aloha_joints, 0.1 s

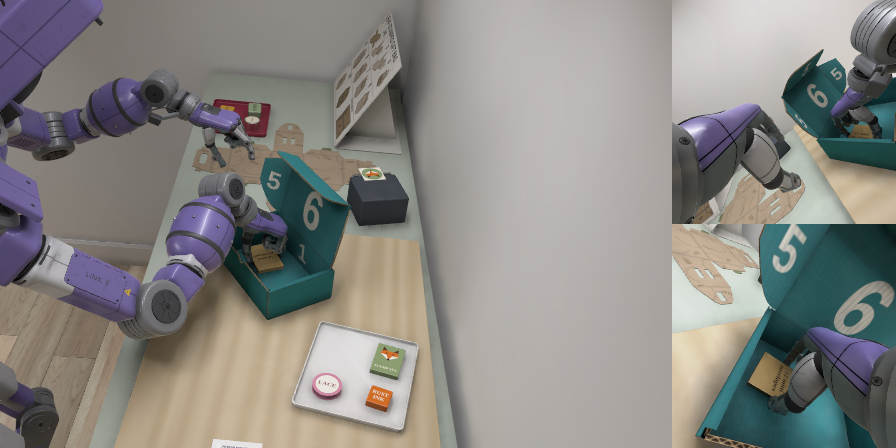R joints 71 10 -50 87 14 -86 47, 586 3 41, 0 0 -100, 100 2 0, 35, tips 15 13 124, 15 81 125, 6 45 63, -10 42 56. L joints 55 41 -14 110 59 -62 -4, 575 184 179, 35 -23 -91, -76 50 -42, 37, tips 15 -11 124, 15 -83 125, 6 -43 74, -10 -40 66. Torso joints 445. Base. Camera 129 -1167 1038, 38 72 -58, 91 -40 10
[0.956, 0.720, -0.248, 1.925, 1.022, -1.079, -0.073, 0.39, 0.015, -0.011, 0.124, 0.015, -0.083, 0.125, 0.006, -0.043, 0.074, -0.010, -0.040, 0.066, 1.233, 0.168, -0.869, 1.523, 0.243, -1.496, 0.821, 0.36, 0.015, 0.013, 0.124, 0.015, 0.081, 0.125, 0.006, 0.045, 0.063, -0.010, 0.042, 0.056, 0.445, 0.000, 0.000, 0.000]

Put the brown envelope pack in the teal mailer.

[0.956, 0.720, -0.248, 1.923, 1.023, -1.078, -0.075, 0.39, 0.015, -0.012, 0.124, 0.015, -0.083, 0.125, 0.006, -0.043, 0.074, -0.010, -0.040, 0.066, 1.223, 0.169, -0.870, 1.511, 0.239, -1.472, 0.820, 0.20, 0.016, 0.025, 0.123, 0.016, 0.069, 0.124, 0.006, 0.045, 0.063, -0.010, 0.041, 0.057, 0.445, 0.000, 0.000, 0.000]
